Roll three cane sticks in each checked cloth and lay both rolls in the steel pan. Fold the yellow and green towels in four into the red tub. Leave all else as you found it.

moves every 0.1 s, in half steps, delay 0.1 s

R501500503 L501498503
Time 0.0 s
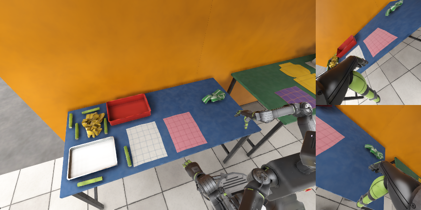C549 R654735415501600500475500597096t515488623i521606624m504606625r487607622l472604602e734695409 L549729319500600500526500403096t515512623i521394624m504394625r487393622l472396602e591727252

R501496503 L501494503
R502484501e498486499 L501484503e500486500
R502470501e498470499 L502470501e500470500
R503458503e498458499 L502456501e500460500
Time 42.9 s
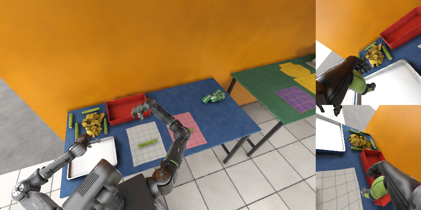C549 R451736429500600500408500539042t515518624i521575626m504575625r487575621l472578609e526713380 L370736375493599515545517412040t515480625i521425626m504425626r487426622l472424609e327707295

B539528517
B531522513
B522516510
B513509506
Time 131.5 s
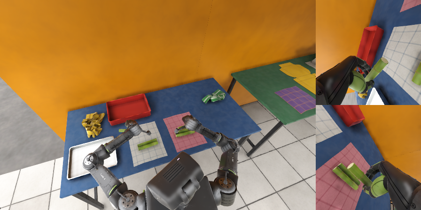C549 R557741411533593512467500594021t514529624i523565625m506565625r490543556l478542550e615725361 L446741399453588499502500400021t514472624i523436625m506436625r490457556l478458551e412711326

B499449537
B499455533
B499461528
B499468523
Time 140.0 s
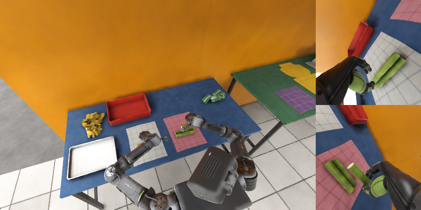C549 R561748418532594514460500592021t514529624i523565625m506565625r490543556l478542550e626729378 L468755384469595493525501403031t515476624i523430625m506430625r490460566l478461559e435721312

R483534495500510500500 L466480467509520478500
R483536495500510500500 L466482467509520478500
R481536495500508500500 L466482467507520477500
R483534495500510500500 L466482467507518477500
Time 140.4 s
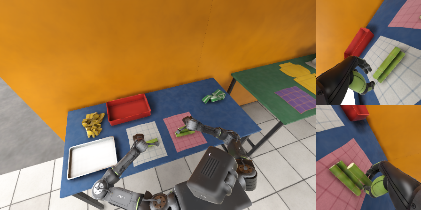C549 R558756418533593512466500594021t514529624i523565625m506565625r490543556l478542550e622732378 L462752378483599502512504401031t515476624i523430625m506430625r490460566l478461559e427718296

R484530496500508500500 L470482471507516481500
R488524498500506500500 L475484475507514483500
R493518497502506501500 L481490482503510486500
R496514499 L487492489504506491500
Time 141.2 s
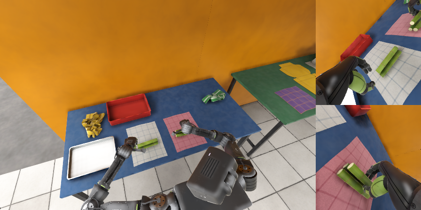C549 R553764417534593510473500596021t514529624i523565625m506565625r490543556l478542550e616737377 L455748372500600509499509400031t515476624i523430625m506430625r490460566l478461559e423712274

hold
hold
L507498498
hold
hold
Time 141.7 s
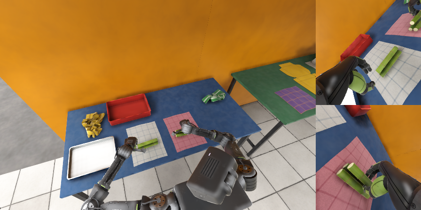C549 R553764417534593510473500596021t514529624i524565625m506565625r490543556l478542550e617737377 L455748372500600509499509400031t515476624i523430625m506430625r490460566l478461559e423712275

hold
R503504497
R503510497
R503514497500502500500
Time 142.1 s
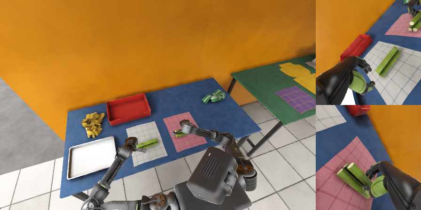C549 R554765417534593510473500596021t514529624i524565625m506565625r490543556l478542550e617737376 L455748372500600509499509400031t515476624i523430625m506430625r490460566l478461559e423712275

R503512497
hold
R503500499
hold
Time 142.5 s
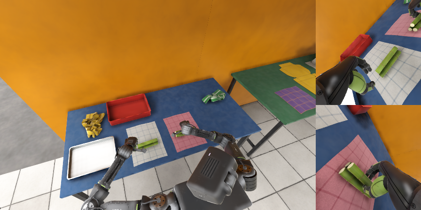C549 R554767417535593509474500597021t514529624i524565625m506565625r490543556l478542550e617738376 L455748372500600509499509400031t515476624i523430625m506430625r490460566l478461559e423712275

hold
R503500499
hold
R501502498
R501502498
R501502498
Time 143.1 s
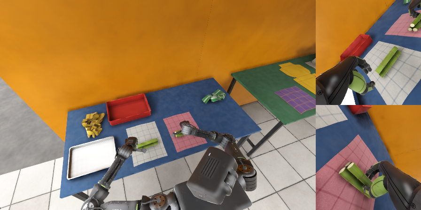C549 R554767417535593509474500597021t514529624i524565625m506565625r490543556l478542550e617739376 L455748372500600509499509400031t515476624i523430625m506430625r490460566l478461559e423712275

R503502499
R503498499
hold
hold
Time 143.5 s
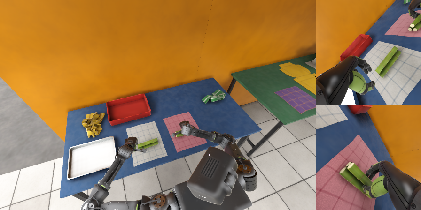C549 R554768416534593510474500597021t514529624i524565625m506565625r490543556l478542550e617739375 L455748372500600509499509400031t515476624i523430625m506430625r490460566l478461559e423712275

hold
hold
hold
Rt502517495i499492498m500493498
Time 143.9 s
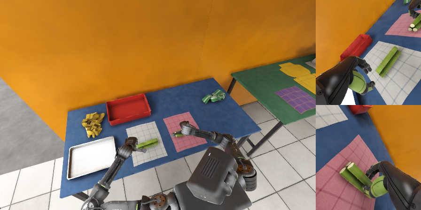C549 R554768416534593509474500597021t514529624i524565625m506565625r490543556l478542550e617739375 L455748372500600509499509400031t515476624i523430625m506430625r490460566l478461559e423712275

Rt501505499i500498500m500498500
Rt500499500i500501500m500501500
Rt500497500i500503500m500503500
Rt500497500i500504500m500504500
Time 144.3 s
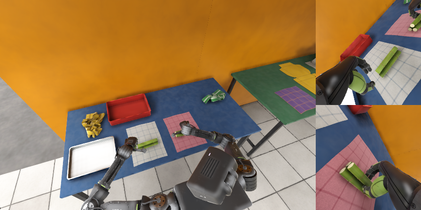C549 R554768416534593509474500597023t515527624i524566625m506566626r490543556l478542550e617739375 L455748372500600509499509400031t515476624i523430625m506430625r490460566l478461559e423712275

Rm500503500
hold
Ri500502500
hold
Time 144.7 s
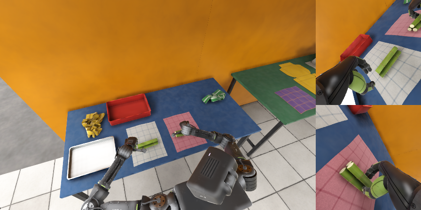C549 R554768416534593509474500597030t515525624i524569625m506570625r490543556l478542550e617739375 L455748372500600509499509400031t515476624i523430625m506430625r490460566l478461559e423712275

hold
hold
hold
hold
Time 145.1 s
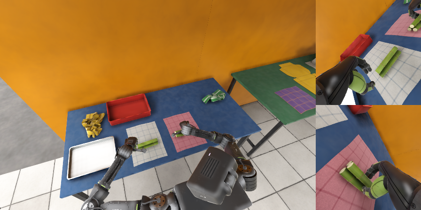C549 R554768416534593509474500597031t514524624i524571625m506570625r490543556l478542550e617739375 L455748372500600509499509400031t515476624i523430625m506430625r490460566l478461559e423712275

hold
Ri500499500
R503500499i500499499
hold
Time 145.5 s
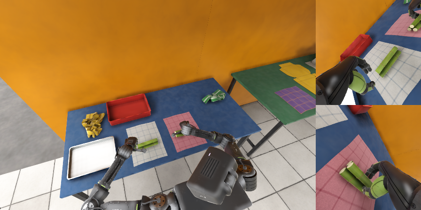C549 R554768416534593509474500597031t514524624i524570625m506570625r490543556l478542550e617739375 L455748372500600509499509400031t515476624i523430625m506430625r490460566l478461559e423712275

hold
hold
R503488499
R503474499i500500501
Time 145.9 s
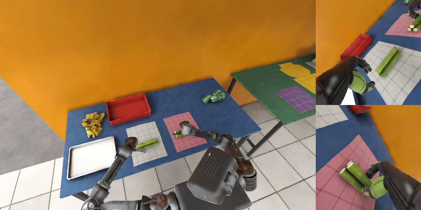C549 R554768416535593509474500597030t514524624i524570624m506570625r490543556l478542550e617739376 L455748372500600509499509400031t515476624i523430625m506430625r490460566l478461559e423712275

R501460498t500499500
R503452499499498502500r500499502l500499501
R508454497496490509500r500498506l501498505
R519460495495484517500r500498505l501497505
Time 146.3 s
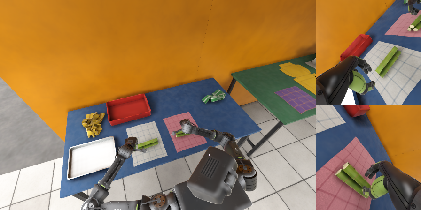C549 R554761416534594509474500596031t514524624i524570625m506570625r490543556l478542551e616736377 L455748372500600509499509400031t515476624i523430625m506430625r490460566l478461559e423712275

R531466491493480523500i500501500r500498507l501498506
R542468486493478523500
R547474484494478521500r500500504l500500503
R548480482495482519500r500500502
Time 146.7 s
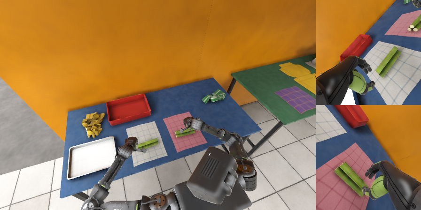C549 R560753414516598509458499591032t514524624i524570625m506570625r490540564l479539557e633735373 L456748372500600509499509400031t515476624i523430625m506430625r490460566l478461559e423712275

R550484481493484517500l500500502
R550488481494484515500
R546490481497488514500e570484463
R538494485498490512500
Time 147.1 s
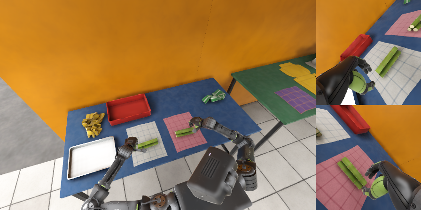C549 R569750411505600506448497586032t514524624i524571625m506570625r490540566l479539559e646734367 L455748372500600509499509400031t515476624i523430625m506430625r490460566l478461559e423712275

R530496488497492507500
R520498493498496506500
R510498495499498504500
hold
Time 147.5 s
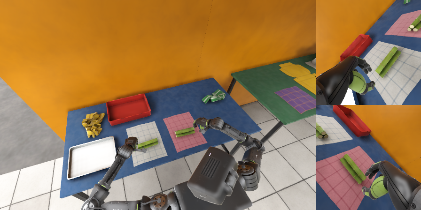C549 R575749408497600504444495583032t514524624i524571625m506570625r490540566l479539560e656731360 L456748372500600509499509400031t515476624i523430625m506430625r490460566l478461559e423712275

hold
hold
B500496500
B499486500
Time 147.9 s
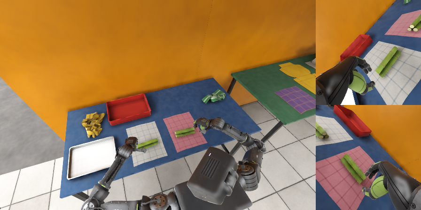C549 R575749408497600504443495582032t514524624i524571625m506570625r490540566l479539560e656731360 L455748372500600509499509400031t515476624i523430625m506430625r490460566l478461559e423712275

B497471501
B496458502
B495449502
B494445501
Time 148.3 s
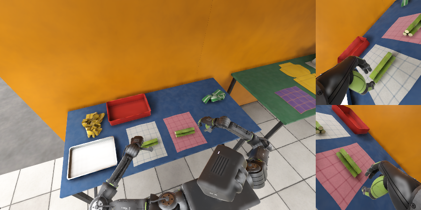C549 R591749411497600504443495582032t514524624i524571625m506570625r490540566l479539560e673731364 L472748375500600509500509400031t515476624i523430625m506430625r490460566l478461559e439712278

B495447501
B496454501
B497466501
B498480501
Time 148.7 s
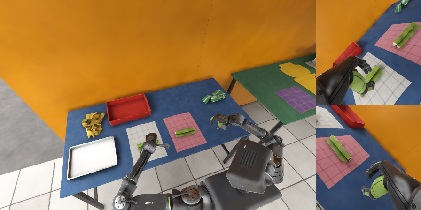C549 R610750416497600504443495582032t514524624i524571625m506570625r490540566l479539560e689731368 L491748379500600509500509400031t515476624i523430625m506430625r490460566l478461559e456712281

hold
hold
hold
hold
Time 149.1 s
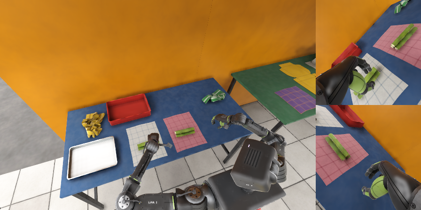C549 R611749416497600504443495582032t514524624i524571625m506570625r490540566l479539560e693731370 L492749379500600509500509400031t515476624i523430625m506430625r490460566l478461559e461712281

hold
hold
hold
hold
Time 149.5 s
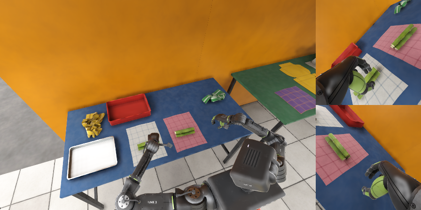C549 R612749416497600504443495582032t514524624i524571625m506570625r490540566l479539560e693731369 L493748379500600509500509400031t515476624i523430625m506430625r490460566l478461559e461712282

hold
hold
R493504491500494500500t501502500m500499500 L520504499500506500500t500499500m500501499
R481514482500488500500t501506499i500498500m500497499r500500499l500500499 L543514500497512501500t500494499i500503500m500504499r500500499l501500499
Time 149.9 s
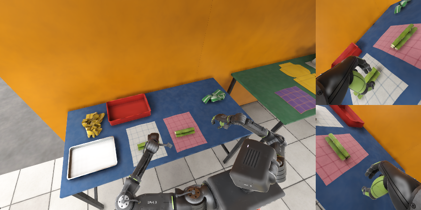C549 R611750416497600504441495581031t514524624i524571625m506570625r490540566l479539560e693731369 L494749379500600509498509400031t515476624i523430625m506430625r490460566l478461559e461712282

R470524471500480500500t501502500i500499500m500499500r500500501l500501500 L565524499497520501500t500498500i500501500m500502500r499500500l501500500
R463528464500474500500t501506499i500497500m500497499r500500499l500501499 L582528500497526501500t500493499i500504499m500504499r500500498l500500498
R459530462501472498500t500497500i500499500m500501500r500500501l500500501 L590530501497528501500t500503501i500499500m500498501r500500501l500500501
R457532462499472497500 L590532501497526501500
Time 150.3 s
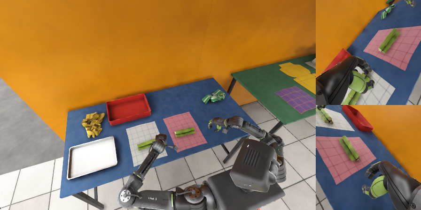C549 R604756409497600503428496569024t516529624i524568625m506567625r490540565l478540559e691735370 L510755380501600506481506402023t515471623i523433625m506434624r490460565l479461558e462718291

R457532462498472499500 L588532500497526501500
R460532461500472500500 L586532499497528501500m500499500
R464526465500476500500 L577528500496524500500
R470522471500480500500 L566522500498520499500
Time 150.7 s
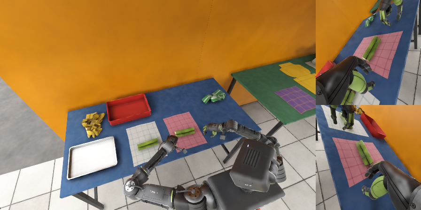C549 R596763402498600502417497555029t515524624i524568625m506569625r490540566l478539560e687739370 L527762380501600504464504407029t515475624i523431625m506431625r490460566l479461560e465723299

R476516478500484500500 L549516500498516499500e514512531
R484512485500488500500 L535512499498512499500
R493506491 L518504498
R498500495
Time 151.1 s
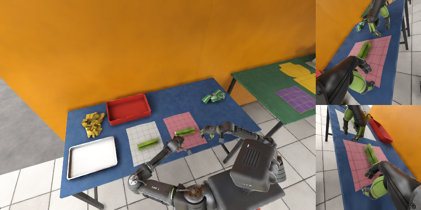C549 R591766398498600502411497546029t515524624i524568625m506569625r490540566l478539560e684741371 L537766380501600502454502411030t515475624i523431625m506431625r490460566l479461560e469727307

L501498498
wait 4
R498498499 L498498499
hold
R501498498
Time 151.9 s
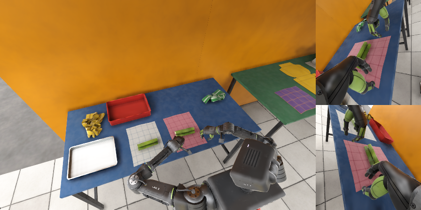C549 R591766398498600502411497546029t515524624i524568625m506569625r490540566l478539560e684742371 L537766380501600502454503411030t515475624i523431625m506431625r490460566l479461560e469727307

hold
hold
R499508497 L501510498
R497520497 L500520500
R497526497 L499524502
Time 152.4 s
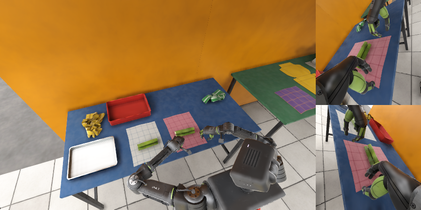C549 R591767398498600502411497546029t515524624i524568625m506569625r490540566l478539560e684742370 L536767380501600502454503411030t515475624i523431625m506431625r490460566l479461560e469728307

R497524497 L499522502502500501500
R497524497498500499500 L499522502
R497522497 L499522502
R499512497 L500512500
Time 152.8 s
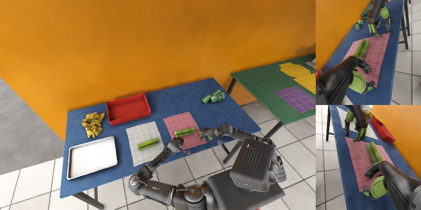C549 R590773397498600501411498546029t515524624i524568625m506569625r490540566l478539560e683745369 L536773381501600503454503411030t515475624i523431625m506431625r490460566l479461560e470731306

R501504498
L501498498
hold
hold
